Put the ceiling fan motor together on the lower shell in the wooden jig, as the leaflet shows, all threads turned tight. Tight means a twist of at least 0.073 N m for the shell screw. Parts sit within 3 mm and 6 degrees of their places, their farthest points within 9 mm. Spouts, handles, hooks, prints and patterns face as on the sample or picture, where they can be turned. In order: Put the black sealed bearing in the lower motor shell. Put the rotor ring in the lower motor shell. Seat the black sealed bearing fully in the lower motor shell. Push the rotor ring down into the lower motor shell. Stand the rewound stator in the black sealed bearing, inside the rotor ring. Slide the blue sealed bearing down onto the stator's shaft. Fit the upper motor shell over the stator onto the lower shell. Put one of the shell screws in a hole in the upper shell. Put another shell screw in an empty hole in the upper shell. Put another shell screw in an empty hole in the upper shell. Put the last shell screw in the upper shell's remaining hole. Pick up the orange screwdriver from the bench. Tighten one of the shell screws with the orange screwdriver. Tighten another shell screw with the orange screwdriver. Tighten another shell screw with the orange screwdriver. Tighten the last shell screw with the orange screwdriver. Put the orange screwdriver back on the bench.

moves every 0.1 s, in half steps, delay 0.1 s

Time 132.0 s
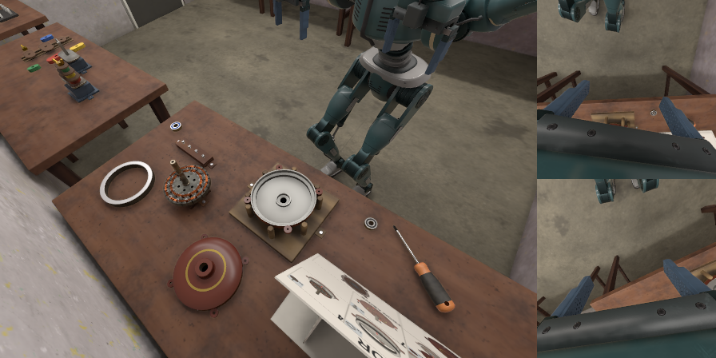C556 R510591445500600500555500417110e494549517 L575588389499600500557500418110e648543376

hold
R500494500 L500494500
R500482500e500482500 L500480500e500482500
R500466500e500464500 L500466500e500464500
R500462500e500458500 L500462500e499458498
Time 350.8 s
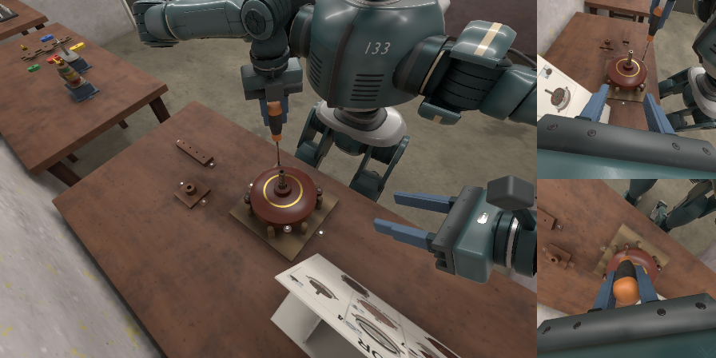C556 R497599357500600499599500513029e435560396 L540591295436555555568507573054e642576297

R500514500499474498500
R499514498498522501500
R499514498498582501500e500478513
R499514498498616501500
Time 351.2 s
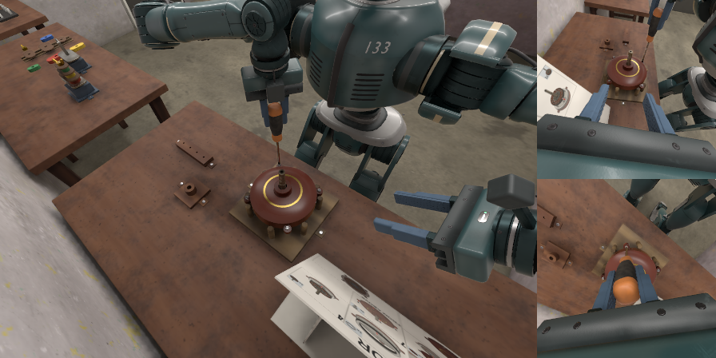C556 R497599357500600499600500497029e435559396 L540591295436555554568507573054e642576297

R497514500498624501500
R496514498498624501500
R494514499500626503500e507468512
R496514501500624503500e510462515
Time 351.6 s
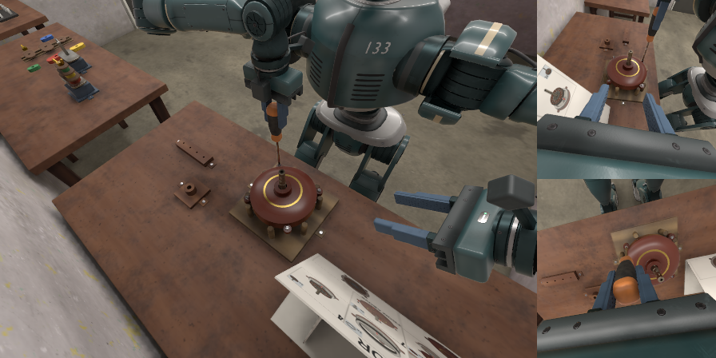C556 R497599357500600499561499421029e436553399 L540591295436555554568507573054e642576297

R496514501500624503500e510464515
R496514501501626504500e512466511
R496514501501624504500e513466510
R497514503501626504500e513466510
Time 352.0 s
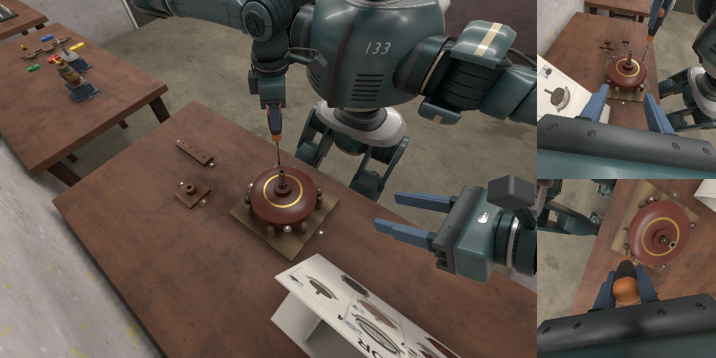C556 R497600357500600500479500402029e438546402 L540591295436555554568507573054e642576297

R497514503503626503500e514464511
R497514503503624503500e517464512
R497514503503624503500e519464510
R497514503503626503500e522464511
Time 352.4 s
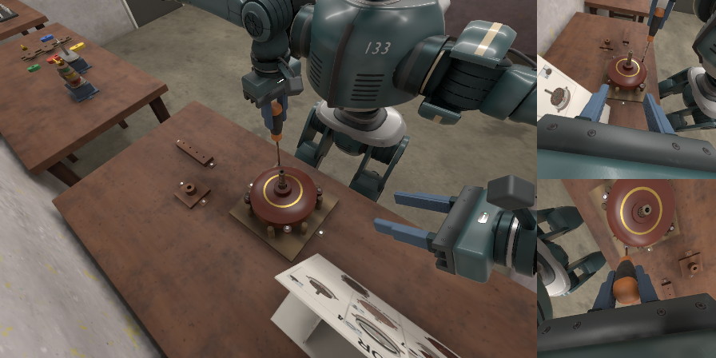C556 R497600357500600500410500455029e441538406 L540591295436555555568507573054e642576297

R497514503504624502500e522464511
R498514501504626502500e524464511
R498512501504626502500e527462511
R498512501503624500500e529462513
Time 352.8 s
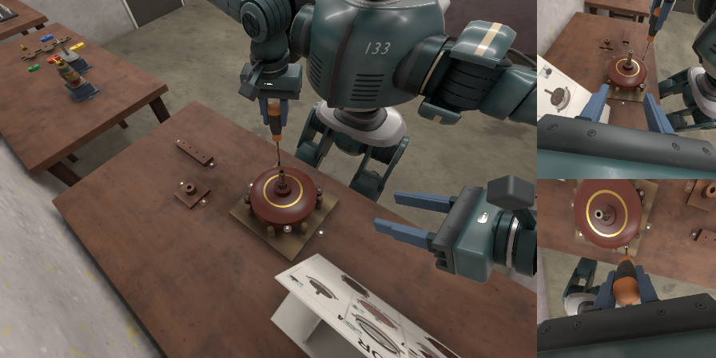C556 R497600357501600501409501541029e446530409 L540591295436555555568507573054e642576297

R498512501501626502500e533460515
R498512501501626502500e537458514
R500512500500618500500e537462514
R499512498500578500500
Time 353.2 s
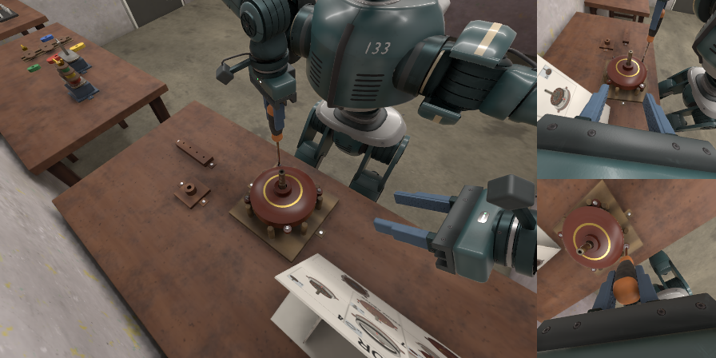C556 R497600357502600501472500596029e453522413 L540591295436555555568507573054e642576297

hold
R499512498500506500500
hold
R498510501498496501500
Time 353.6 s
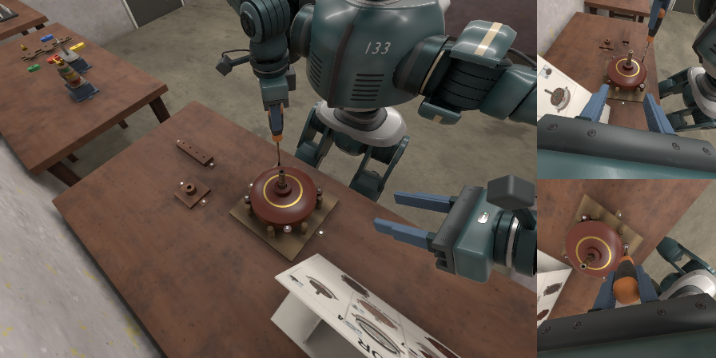C556 R497600357502600501485499599029e454521413 L540591295436555555568507573054e642576297

R498504501498476501500
R500496500498452501500
R500494500500418500500
R501496502500392500500
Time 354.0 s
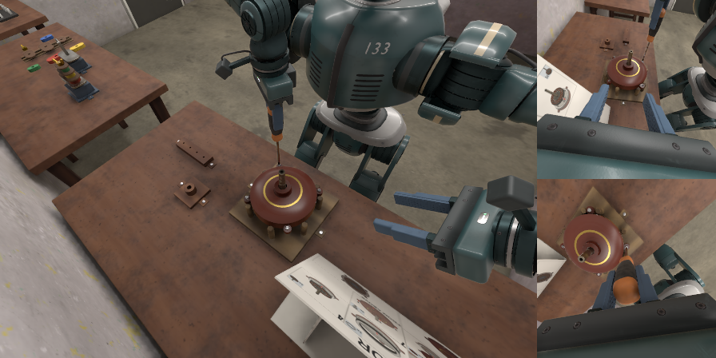C556 R497599357501600501454500589029e451524412 L540591295436555555568507573054e642576297

R500500503500378500500e468538482
R500500503500376500500
R500500500500374500500
R500500500500374500500e476538481
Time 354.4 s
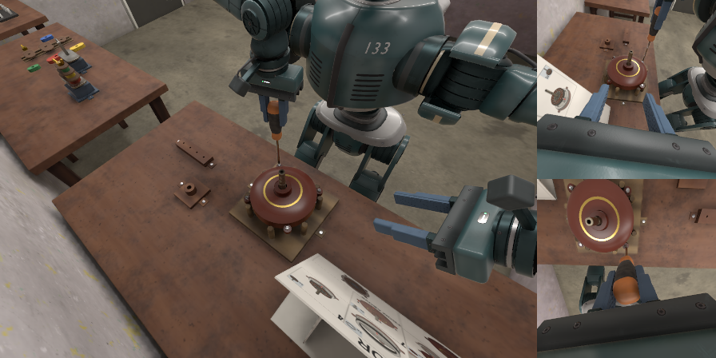C556 R497599357500600501402500520029e444533408 L540591295436555554568507573054e642576297

R498500501500376500500
R498500501500374500500
R500502500500376500500e483536483
R500502500500374500500
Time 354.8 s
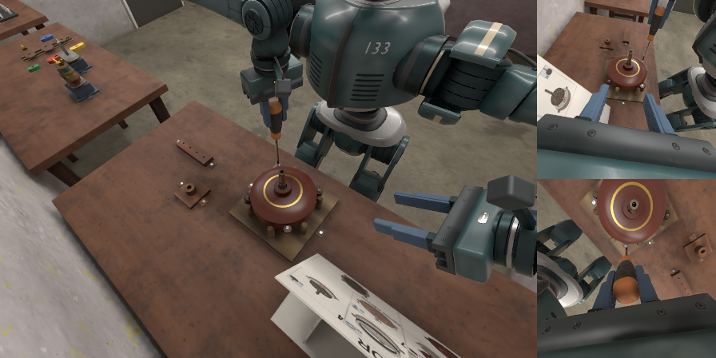C556 R497599357499600501423500437029e440540404 L540591295436555555568507573054e642576297

R500500500500374500500
R499500498500374500500e486536483
R499500498500376500500
R502500499500376500500
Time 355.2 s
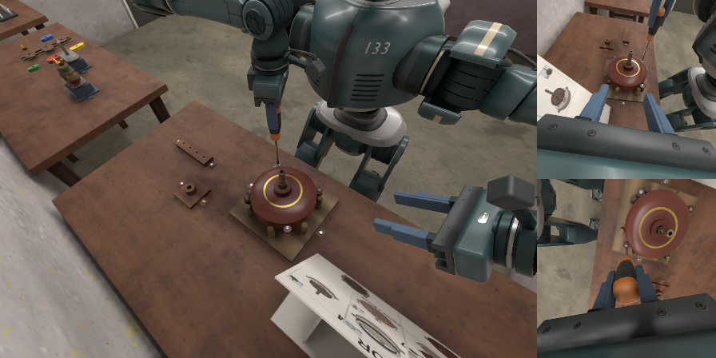C556 R497599357499600499501499400029e437548401 L540591295436555555568507573054e642576297

R502500499500374500500e491534486
R502500499500372500500
R502500499500374500500
R502502499500374500500e496534483
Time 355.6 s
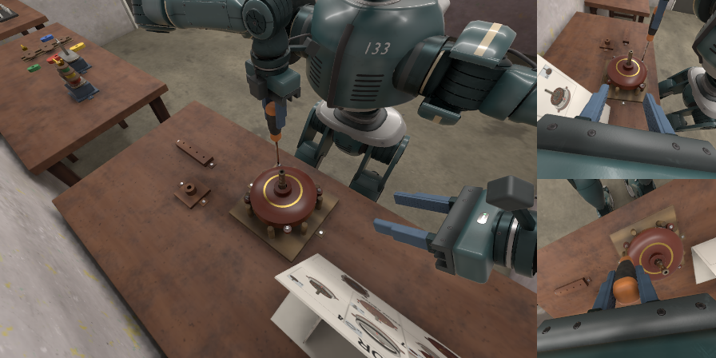C556 R497599357500600498580499440029e435556398 L540591295436555554568507573054e642576297

R502500499500376500500
R501500502500382500500
R501500502500426500500
R500500500500470500500
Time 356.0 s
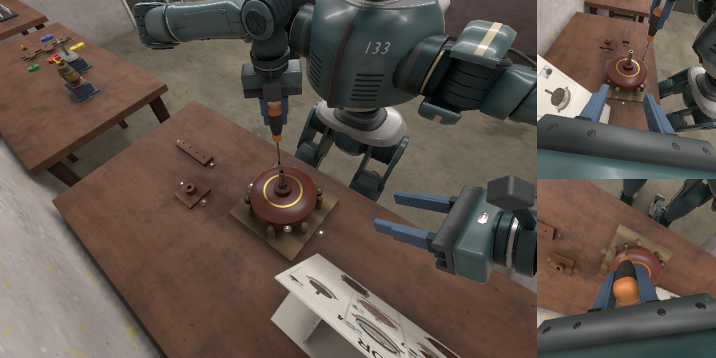C556 R497599357501600499599499511029e435562395 L540591295436555555568507573054e642576297

hold
hold
R500510500500482500500e499484511
R498516501500474500500e500482513
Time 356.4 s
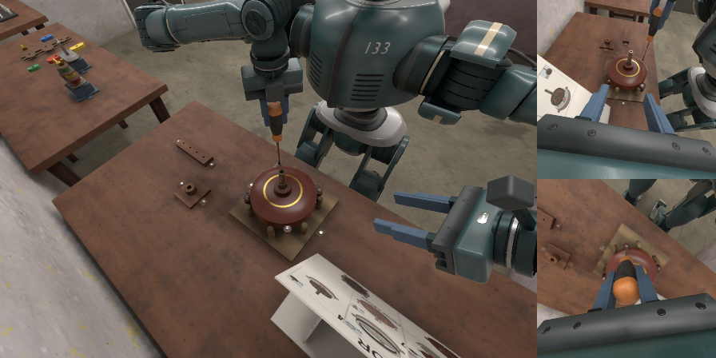C556 R497600357501600499599500517029e435561395 L540591295436555555568507573054e642576297

R500514500498520501500
R497514500500582500500
R497514500500616500500e503474513
R497514500500626500500e504468517
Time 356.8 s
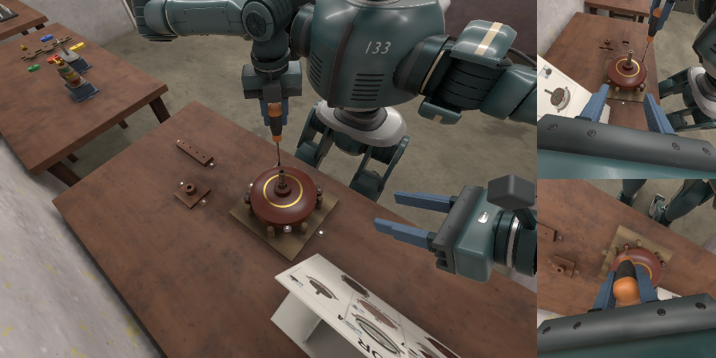C556 R497600357501600499597499476029e435556398 L540591295436555554568507573054e642576297

R497514500500626503500
R496514501500626503500
R496514501500626503500e507470512
R496514501500626503500e508474509
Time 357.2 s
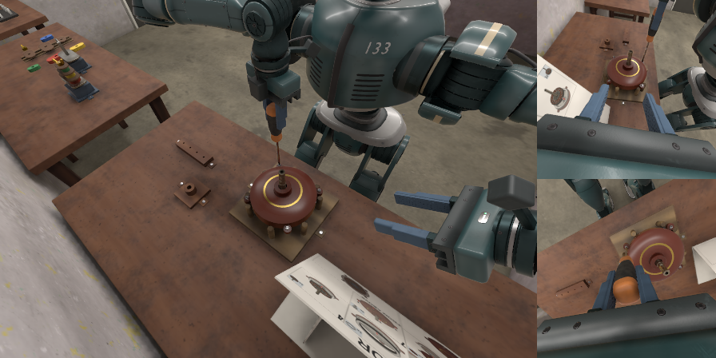C556 R497600357500600499543499410029e437549401 L540591295436555554568507573054e642576297

R496514501503626503500
R496514501503626503500
R497514503503626503500
R495514504503628503500e516464513
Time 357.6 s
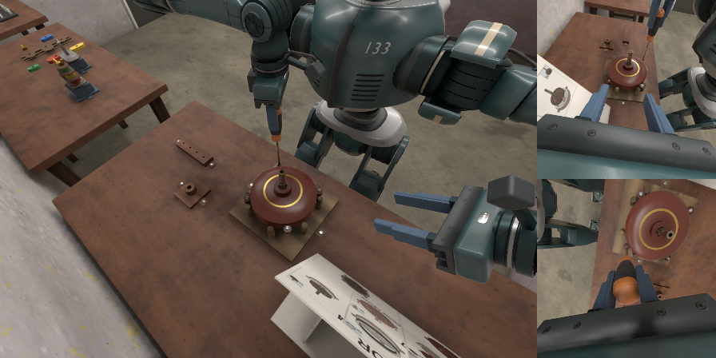C556 R497600357500600500447500415029e438544403 L540591295436555554568507573054e642576297

R497514503503626503500e519460513
R498514504503626503500e520462512
R498514504503624503500e522464511
R497514503504624502500e522464511
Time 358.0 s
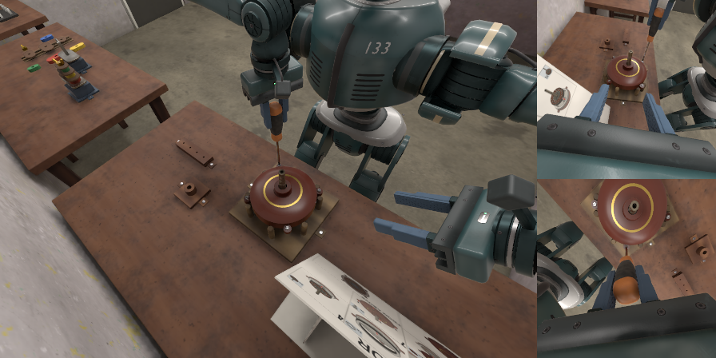C556 R497600357501600500403501476029e442536407 L540591295436555555568507573054e642576297

R498514501504626502500e524462511
R498512501503624500500e527462511
R498512501501626502500e531462513
R498512501501624502500e533462512
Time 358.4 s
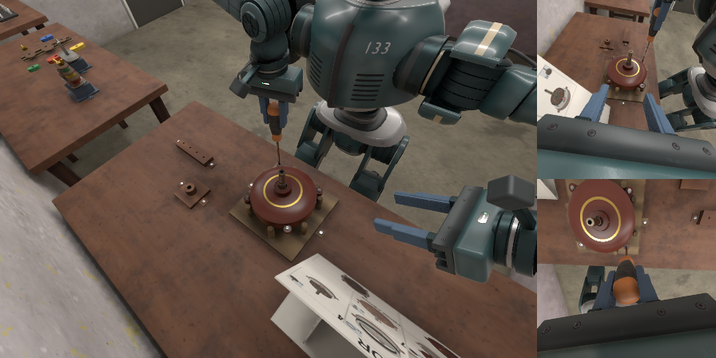C556 R497600357501600500427501568029e447528410 L540591295436555555568507573054e642576297

R498512501501628502500e539460513
R497510500500614500500e539462513
R497504500500554500500
R500496500501482502500
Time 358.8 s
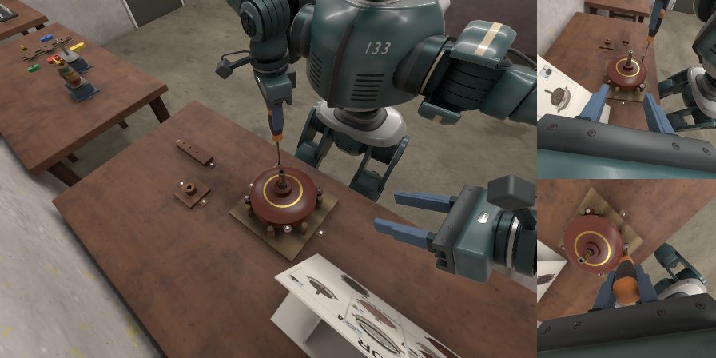C556 R497600357502600500476500597029e453521413 L540591295436555554568507573054e642576297

R500496500501424502500
R501496502500392500500
R498500501500380500500e466540484
R498500501500376500500
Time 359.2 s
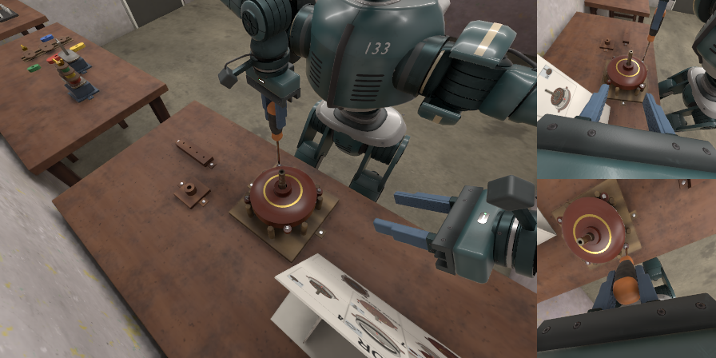C556 R497599357501600501421500561029e448528410 L540591295436555554568507573054e642576297

R500500500500374500500
R501500502500374500500e475536482
R498500501500374500500
R498500501500374500500
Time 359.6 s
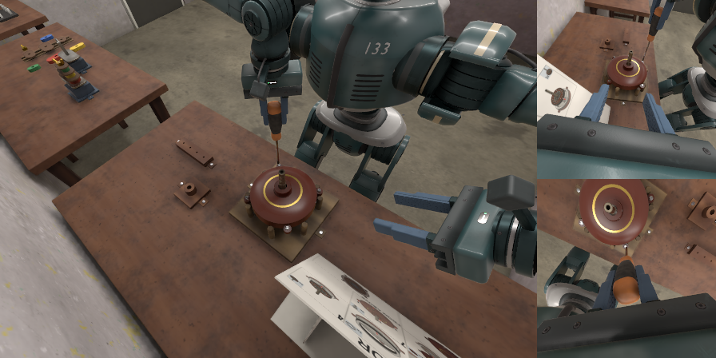C556 R497599357499600501403500476029e442536406 L540591295436555555568507573054e642576297

R500502500502376499500e482536484
R500502500502374499500
R500500500500374500500
R499500498500376500500e488528489
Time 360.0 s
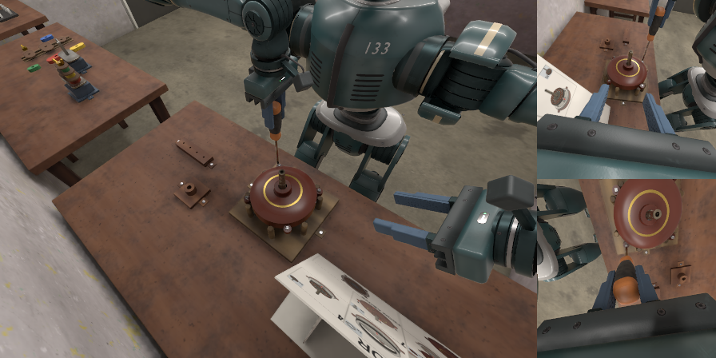C556 R497599357499600501458500409029e438544403 L540591295436555555568507573054e642576297

R499500498500374500500e492522491
R502500499500374500500
R502500499500374500500e490534485
R500502500500376500500
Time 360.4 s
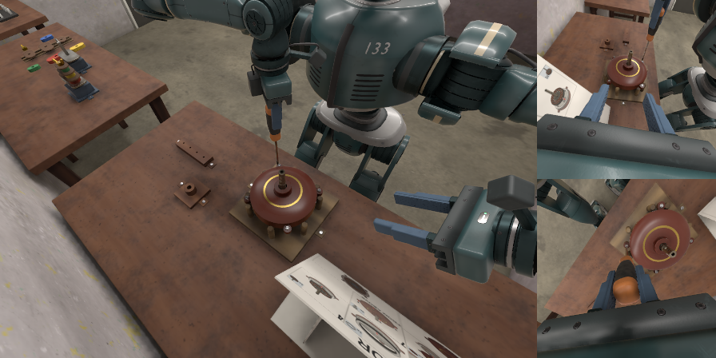C556 R497599357499600499545500411029e437550400 L540591295436555554568507573054e642576297

R502500499500376500500e491534486
R503500500500374500500
R502500499500376500500e496530485
R502502499500382500500
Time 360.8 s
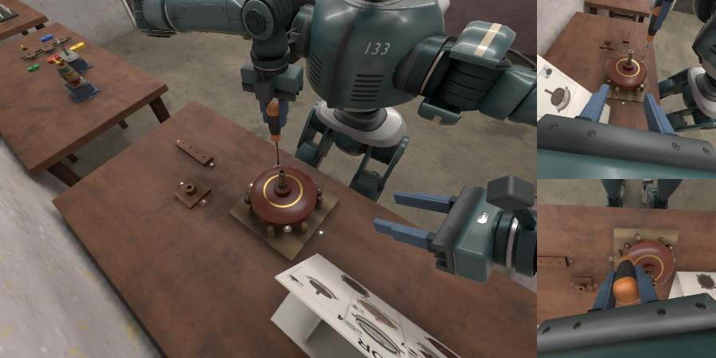C556 R497599357500600498598500479029e435557397 L540591295436555555568507573054e642576297

R502500499500424500500
hold
hold
R498500501500500500500
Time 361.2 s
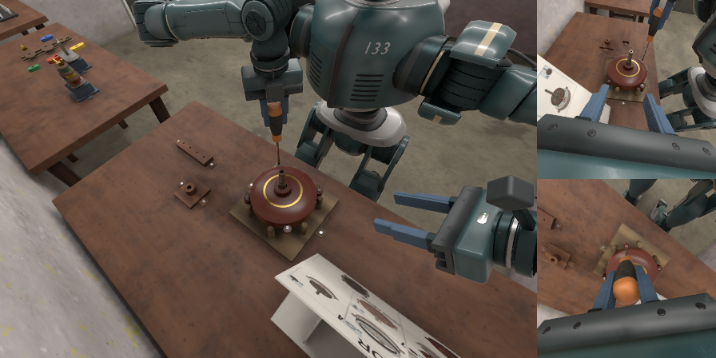C556 R497599356500600498599500513029e435560396 L540591295436555555568507573054e642576297

hold
R500500500
R501502502500498500500
R501508502500480500500
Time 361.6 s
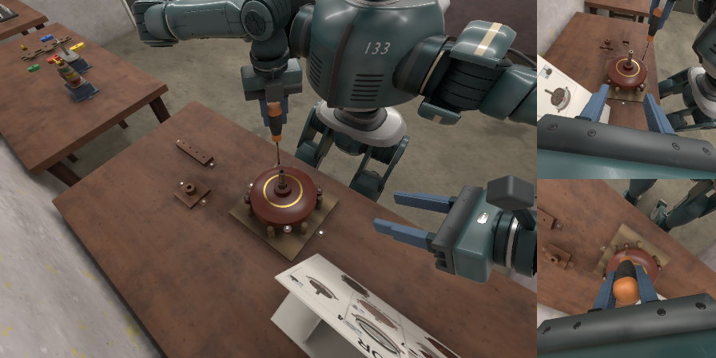C556 R497599357500600499599500513029e435560396 L540591295436555555568507573054e642576297

R501514502500474500500
R500514500500522500500
R499514498500582500500e500482510
R497514500500616500500e503474513
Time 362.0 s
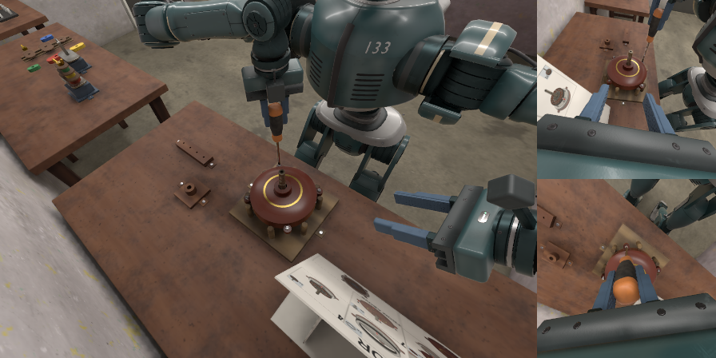C556 R497600357500600499600500498029e435559396 L540591295436555554568507573054e642576297

R497514500500626500500e504470515
R497514500501626502500e504472512
R496514501501626502500e506468513
R497514503501626502500e509468514
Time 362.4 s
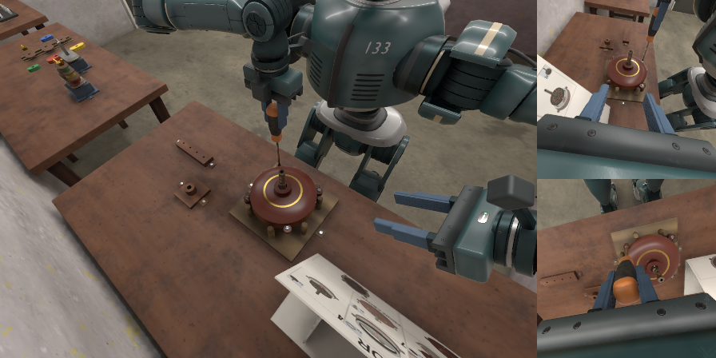C556 R497600357500600499561499421029e436552400 L540591295436555555568507573054e642576297

R497514503501624502500e510468512
R497514503503626503500e512466511
R497514503503626503500e513466510
R497514503503624503500e513468510
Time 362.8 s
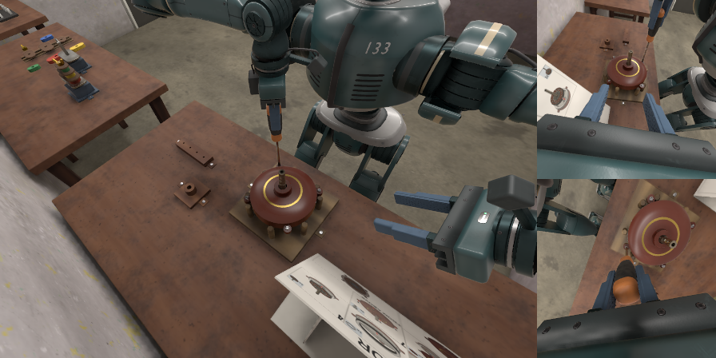C556 R497600357500600499478499403029e438545403 L540591295436555554568507573054e642576297

R497514503503624503500e516464510
R497514503504626502500
R497514503504626502500
R498514504504626502500
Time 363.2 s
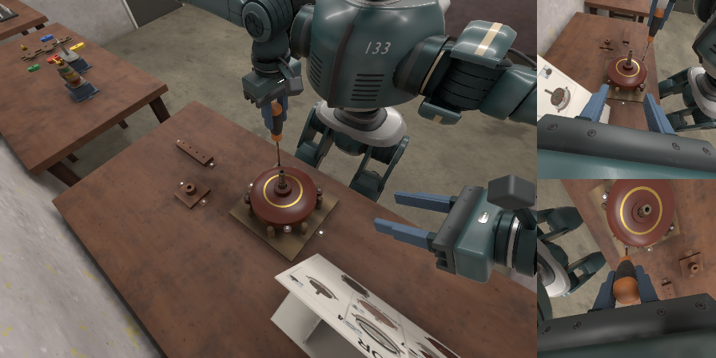C556 R497600357500600500410500456029e441538406 L540591295436555554568507573054e642576297

R498514504504624502500e523462512
R498514504504626502500e527458514
R500512503503624500500e529460513
R498512501503626500500e530460512
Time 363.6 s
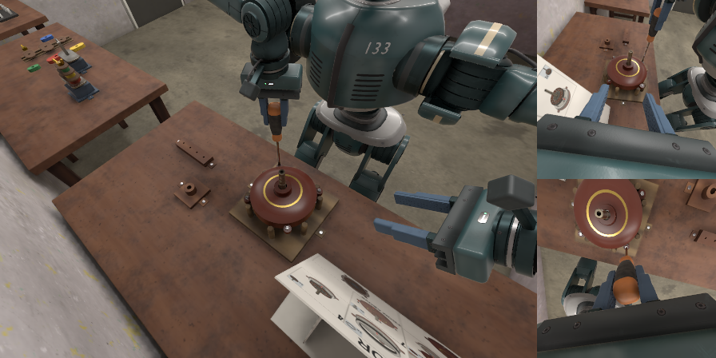C556 R497600357501600500408501540029e446530410 L540591295436555555568507573054e642576297

R498512501503628500500e534460511
R498512501503628500500e539460513
R498510501503614500500e539464513
R498504501500552500500e518482506
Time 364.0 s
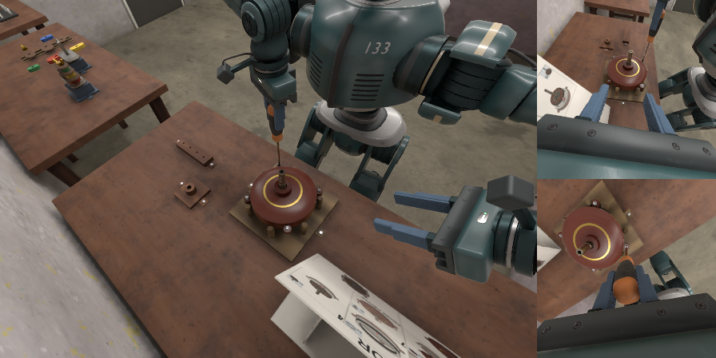C556 R497600357501600500471500596029e453522413 L540591295436555555568507573054e642576297

R498496501500482500500
R498496501501424502500
R500496500501392502500
R501498502500380500500
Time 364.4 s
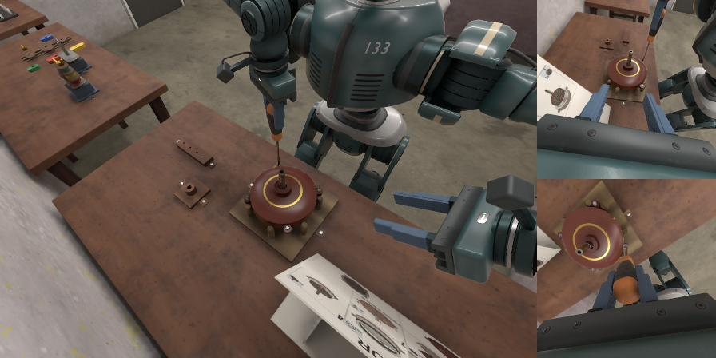C556 R497599357501600501436500577029e449526411 L540591295436555555568507573054e642576297

R501500502502376499500e471538483
R498502501500374500500
R500500500500374500500
R500500500500374500500
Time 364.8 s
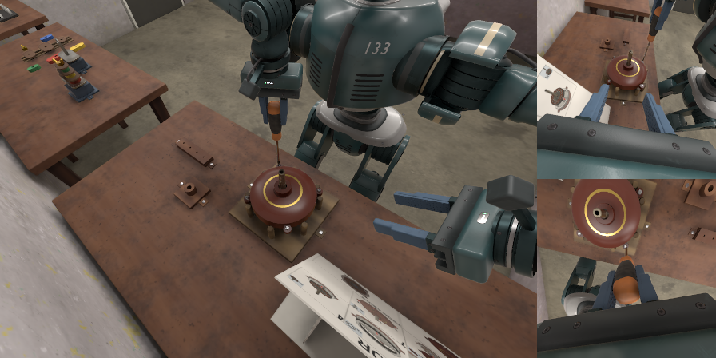C556 R497599357500600501401500487029e443534407 L540591295436555554568507573054e642576297

R500500500500376500500e482534484
R498500501500374500500
R498500501500376500500
R499500498500376500500e485536484
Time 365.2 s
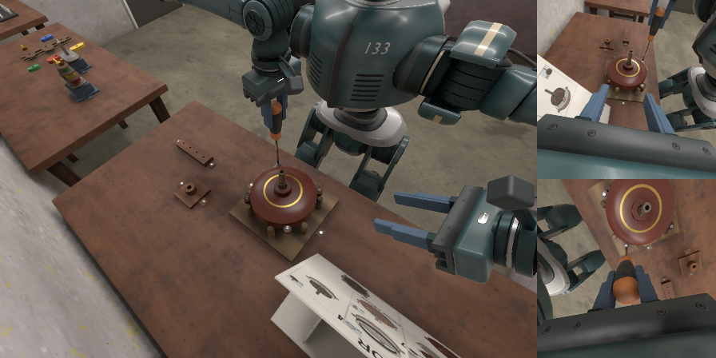C556 R497599357499600500448500414029e439542404 L540591295436555554568507573054e642576297

R500502497500376500500
R502500499500376500500
R500500500500374500500e490534485
R500500500500374500500
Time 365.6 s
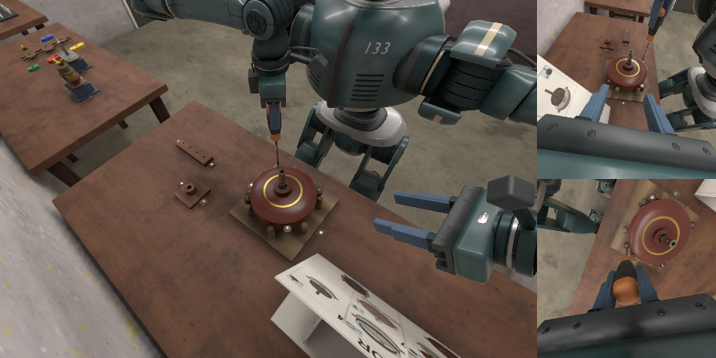C556 R497599357499600499524499403029e436550400 L540591295436555555568507573054e642576297

R502500499500374500500
R502502499501374502500e493538482
R502502499501374502500
R502500499500372500500e496534485
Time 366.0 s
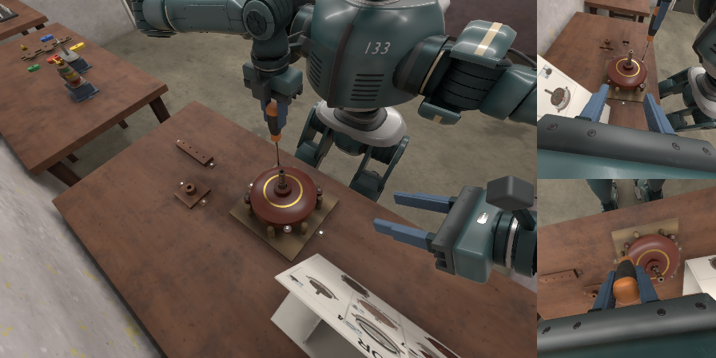C556 R497599357499600499591500458029e435558397 L540591295436555555568507573054e642576297

R502500499502384499500
R500500500500426500500
R501500502500470500500
hold
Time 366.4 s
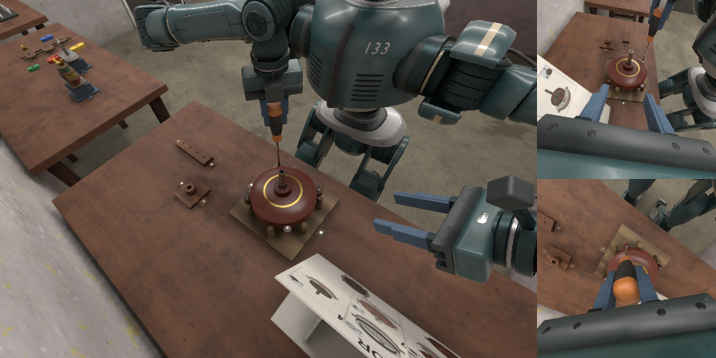C556 R497599357500600499599500513029e435562395 L540591295436555555568507573054e642576297

hold
R500510500500482500500
R500516500500474500500
R500514500500520500500e500498503
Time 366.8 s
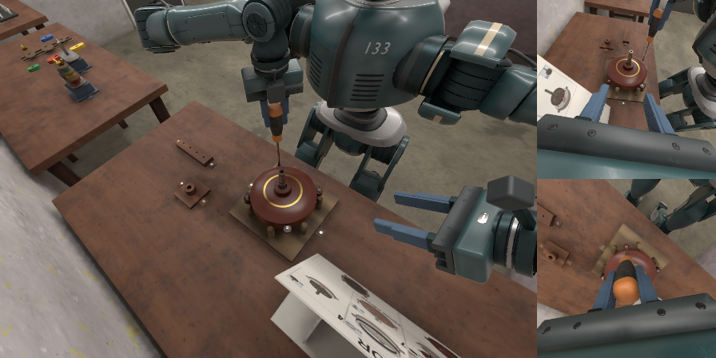C556 R497600357500600499597500523029e435563395 L540591295436555554568507573054e642576297

R499514498500582500500e499482511
R497514500500618500500e500474516
R497514500500626500500e503470516
R497514500500626500500e504468515
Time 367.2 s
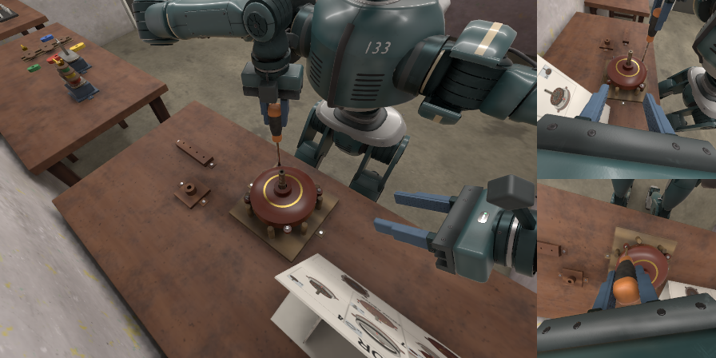C556 R497600357500600499589499455029e435558397 L540591295436555555568507573054e642576297

R497514500500624503500e504470512
R497514503500626503500e507470512
R497514503500628503500e507470512
R496514501501626502500e509468511
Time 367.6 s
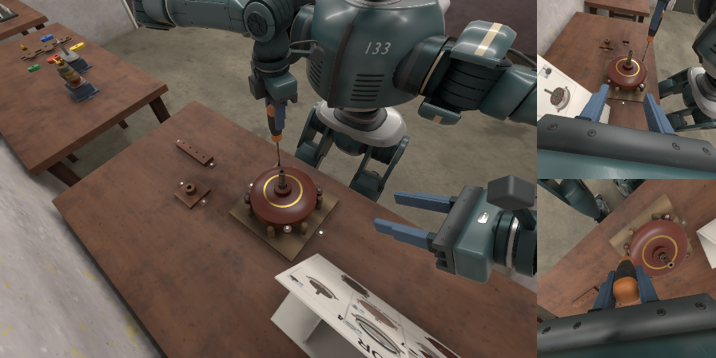C556 R497600357499600499522499402029e436551400 L540591295436555554568507573054e642576297

R496514501501626502500e512466511
R497514503503628503500e512466511
R497514503503628503500e514466511
R497514503503626503500e516466510
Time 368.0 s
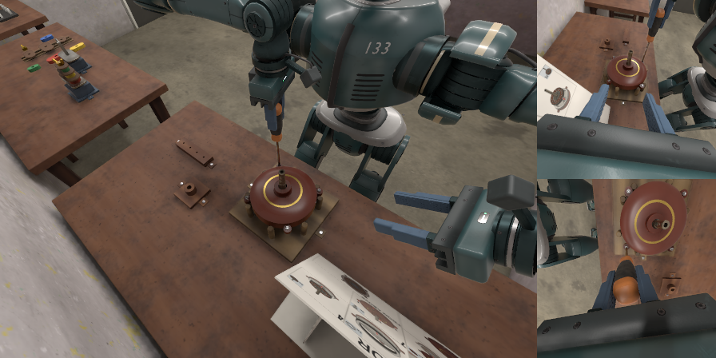C556 R497600357500600500438500421029e439544403 L540591295436555555568507573054e642576297

R497514503504626502500e516466510
R498514504504626502500e519464510
R498514504504624502500e520464512
R498514504503626500500e523464512
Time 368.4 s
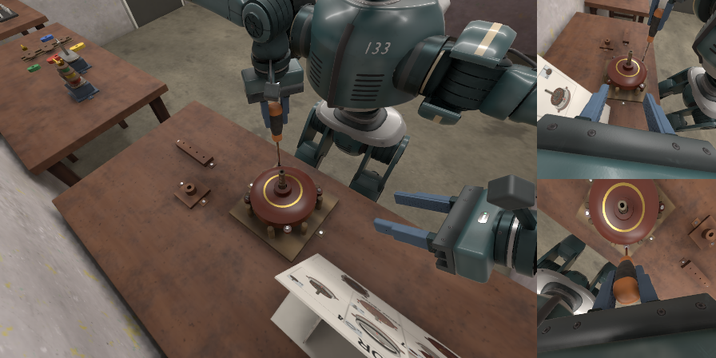C556 R497600357500600500400500498029e442536407 L540591295436555554568507573054e642576297

R500514503503626500500e524464511
R498514501503626500500e526464510
R498514501503626500500e530462512
R498514501502626499500e531462513
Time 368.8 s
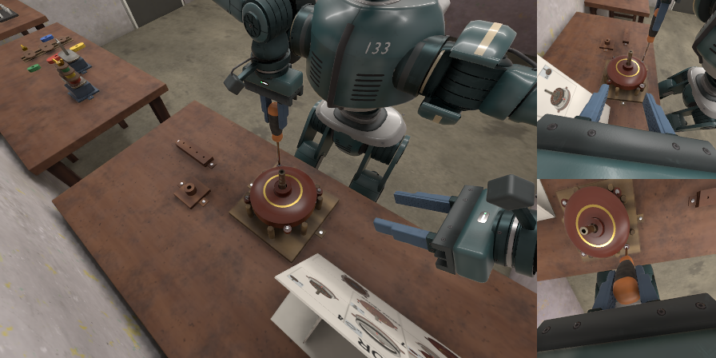C556 R497600357501600500444500583029e447528410 L540591295436555555568507573054e642576297

R498512501502612499500e533464512
R500504500502552499500e517484505
R500498500502484499500
R500496503502426499500
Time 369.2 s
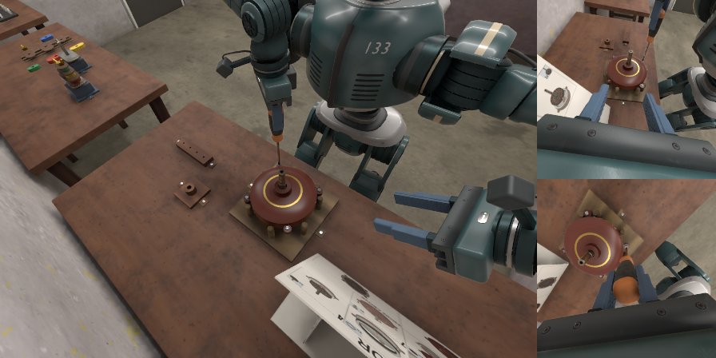C556 R497600357501600500468500595029e451525412 L540591295436555555568507573054e642576297

R500496503502394499500
R501498502500378500500
R500500500500376500500e476536481
R498502501500376500500
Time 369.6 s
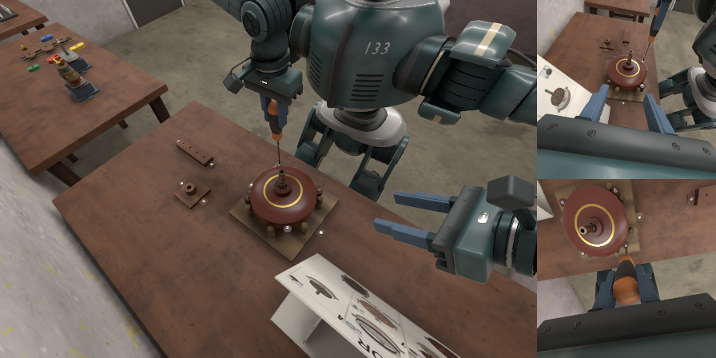C556 R497600357501600502409500542029e444533408 L540591295436555554568507573054e642576297

R498500501500374500500
R500500500500376500500e480536482
R500502500500374500500
R500502500500374500500
